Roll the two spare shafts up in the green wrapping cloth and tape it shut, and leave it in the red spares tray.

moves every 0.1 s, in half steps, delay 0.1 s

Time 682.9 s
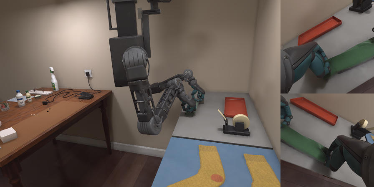C519 R569637541495598522590514458000t517537606i519550608m507545563r490543556e501617469 L594637582480598490411486543000t517464607i520451607m507455563r490457556e500617617

R507502497
R512504493
R515506491
R514506493500502500500
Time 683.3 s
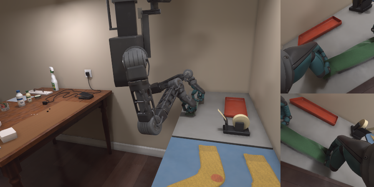C519 R570637541495598522590514458000t517537606i519550608m507545563r490543556e502617468 L594637582480598490411486543000t517464607i520451607m507455563r490457556e500617617

R510502495
hold
R500500500
hold
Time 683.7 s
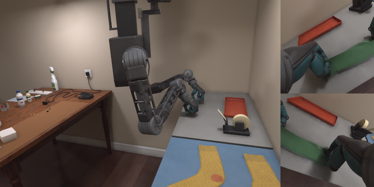C519 R572638540495598522589514457000t517537606i519550607m507545563r490543556e502616468 L594637582480598490411486543000t517464607i520451607m507455563r490457556e500617617

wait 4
R499498502t501505497i501497497m500500502r500499502 L498500499t501495497i501502497m500500502r500501502
R499498502500498500500t501497499i499507499m500499507r500499505 Lt500502500i499492500m500501504r500503506
R502498501t500492500i498514500r500498509 Lt500506500i498485501m500503508r500502506
R510500495t501491502i498514501m500499508r500498508 L508502495t500508501i497486501m500501509r500501506
R520500491t500494501i499508501m500498504r500499505 L518502490r500501505
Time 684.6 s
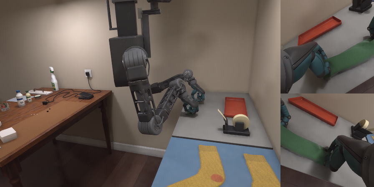C519 R572637540495598522590514458001t518535605i519557607m507544568r490541561e502616468 L594637582480598490411486543001t517466606i519443607m507457567r490459561e500617617

R525496490t500498500m499500504 L522500488t500502500i500498500
R524488489498500496500t499495500i499505500 L520496491499498497500r500500502
R517464492495500490500m500501501 L512484496496498488500
R511440490490500482500t500497500i500503500 L504474498491502480500t500496500i500504500
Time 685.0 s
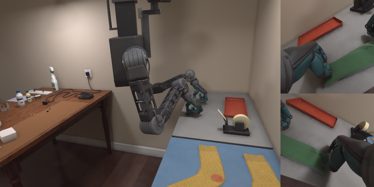C519 R577636538496598521590513458012t517528606i518566608m506543574r490540566e505616468 L598637580481598490410487543010t517471607i518435608m507456574r490460566e503617615

R511432476486500477500 L494476498491512485500t500497499i500502499e483500520
R514438456483498475500 L488484497490522494500t500497500i500503500e495496530
R517444440480498475500 L483492496490530501500t500499499i500502499
R517448428477498476500e519480441 L479498496491534506500t500499500i500501500
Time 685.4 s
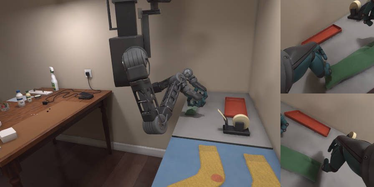C519 R580624533511599512591495458016t517525607i517569608m506543574r490540566e509615464 L598633579490598484413499550005t517468606i518438607m507456574r490460566e501617618

R518450424477498476500e515476431 L476500497492536509500t500499499i500502499r500500499
R519448422478498474500e509472430 L476500497492536509500t500501501i500499501r499500500
R518448424480498475500e504470431 L476502497493538507500t500498499i500502499r500500499
R516452423479498477500 L476502497493538507500t500500501i500500501r500500501
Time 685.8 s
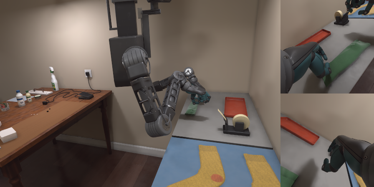C519 R584612516529596497588472462016t517525607i517569608m506543574r490540566e512610451 L593632579481596482429499570004t517467606i518440607m507456574r490460566e504615623

R517458421478500474500 L479502496493536507500e525490523
R515466417479500473500 L483508496493530507500e521488523
R509488408482500472500 L489518498497518505500e511494512
R505508406487500473500 L494526498
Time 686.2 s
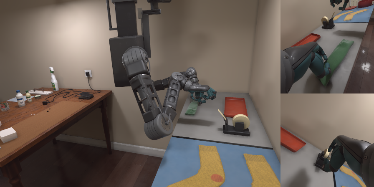C519 R588603499546587483581451469016t517525607i517569608m506543574r490540566e510602435 L588633578472595484449500586004t517467607i518439608m507456574r490460566e508613627

R504518431492500483500 L495526497499502502500
R504516464497500493500 L497518501
L502510504
R503502499
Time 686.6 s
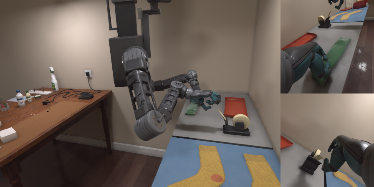C519 R589604485557579478574439472016t517525607i517569608m506543574r490540566e501592421 L586637577470594484453500588003t517466606i518439608m507456574r490460567e508613627

hold
Lt500501501
hold
L498502499
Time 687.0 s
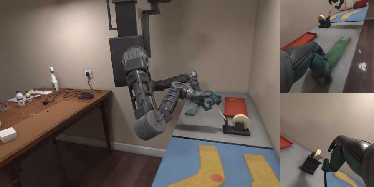C519 R590605484557579478574439472016t517525607i517569608m506543574r490540566e501592421 L587638578470594484452500588003t518466606i518439608m507456574r490460567e508613628

R502502501t500504500i500496500 Lt500502501
R511514505t500503499i500497499
R521526511501500498500t500504500i500496500
R524528511t500503500i500495500
R521526504
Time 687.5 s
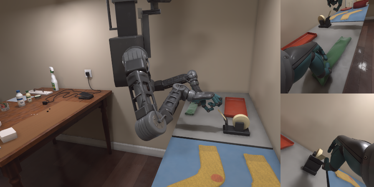C519 R592608485557579478574439472011t517528606i517566607m506543574r490540566e502593423 L587638578470594484453500588004t518467606i518439608m507456574r490460567e508613627

R518524497t500502500e507498500 Lt499501502
R515522495t500499500
R508512495t500501499i500497499m500500499r500500499
Rt500502500i500500501m500500501r500500501
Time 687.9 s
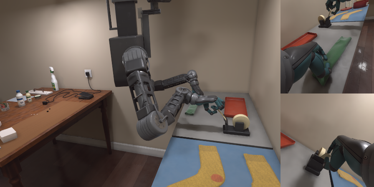C519 R597613485557579478574438472007t517530606i518562608m506543574r490540566e503594424 L587638578470594484452500588004t518467607i518439608m507456574r490460567e508613627

Rt500502499i500498499m499500500r500500499
R501500498t500504500i500495500m500500501r500500501
Rt500504500i501495500
Ri500495501 Lt500501500
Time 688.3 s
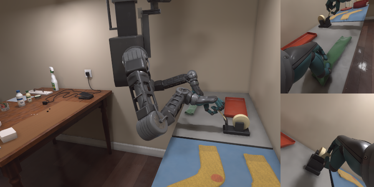C519 R597613485557579478574439472002t517534606i518558608m506543574r490540566e503594424 L587638578470594484452500588004t517467607i518439608m507456574r490460567e508613627

Rt500503500i501495500
Ri501495499
Rt500502500
Rt500503500i500495499
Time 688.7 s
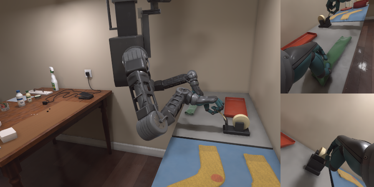C519 R597613485557579478574439472000t518537606i519552608m507543574r490540567e503594424 L587638578470594484452500588005t517467607i518439608m507456574r490460567e508613627

Rt500504500 Lt500500499
Rt500504500
Rt500502498i500498498r500500499
Rt501505497i502494496m500500498r500500498 Lt500499500
Rt501508495i502492494m500500497r500500497
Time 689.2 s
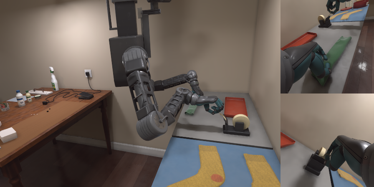C519 R597613485557579478574439472000t517538607i519551609m507543574r490540567e503594424 L587638578470594484452500588005t517467606i518439608m507456574r490460567e508613627

Rt501509495i501491494m500500497r500500497
Rm500500497r500500497
Rm500500497r500500497
Rm500500497r500500497
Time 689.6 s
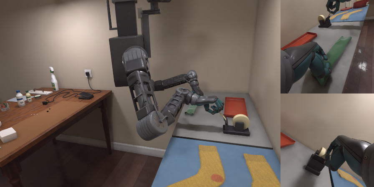C519 R597613485557579478574439472000t518538606i520551608m507543571r490540563e503594424 L587638578470594484452500588004t517467606i518439608m507456574r490460567e508613627

Rm500500497r500500497
Rm500500497r500501497
R500500500502500504500m500500497r500501497
R504498498506500516500m500500497
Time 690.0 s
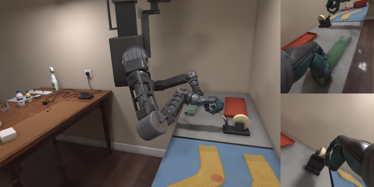C519 R597613485557579478574439472000t518538606i520550608m507543567r490541559e503594424 L587638578470594484452500588004t517467606i518439608m507456574r490460567e508613627

R509494496511500528500r500501498 L500502500
R512492496512500534500m500501498
R511492498513498535500r500502499 L500502500
R509492496515500536500m500501499 L500502500
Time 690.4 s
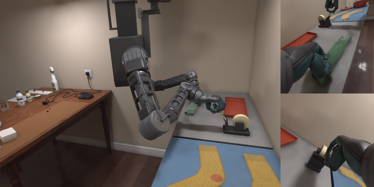C519 R598613485543589483583454468000t518538606i520550608m507544564r490542556e506594424 L587638578470594484452500588004t517467606i518439608m507456574r490460567e507613627

R511494498515500536500 Lt501500501
R512496496512500536500e537496509
R513496494512500536500e538494510
R513496494515500536500e536498514
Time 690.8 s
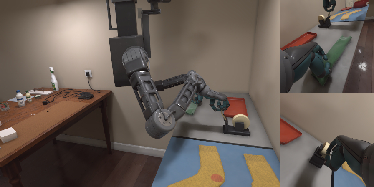C519 R599612484519598493592480466000t517538606i520550608m507545563r490544555e512593426 L587638578470594484452500588003t518466606i518440608m507456574r490460567e508613627

R512500496515500536500e536500518
R512500496513500535500 Lt499501500
R512500496512500536500
R512502496512500536500
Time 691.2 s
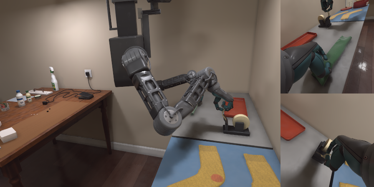C519 R601612484493600503593508465000t517538606i520550608m507545563r490544555e520593429 L587638578470594484452500588003t518466607i518440608m507456574r490460567e508613627

R512502496513500535500
R512500496512500529500
R513500494510500525500e532484506
R517500492505500515500e527476496
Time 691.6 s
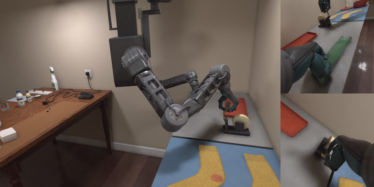C519 R603612483469594512588533467000t517539606i520550608m507545563r490544555e528592434 L587638578470594484452500588004t518467606i518440608m507456574r490460567e508613627

R521498490501500506500e519478493 Li499499500
R521498492e514486497
R521494492
R518484495 Lt499501501
